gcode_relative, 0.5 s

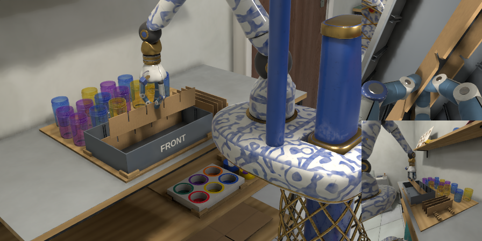R 418 178 173, 0 3 -100, 100 -1 0, 0, tips 0 -8 146, 5 5 145, -6 5 145. Base. Camera -712 1104 803, 66 -61 -43, -70 -72 -5

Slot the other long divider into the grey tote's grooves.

G91 G1 X0.8 Y-1.3 Z-17.6 A0.1 B1.0 C0.0 S17.9
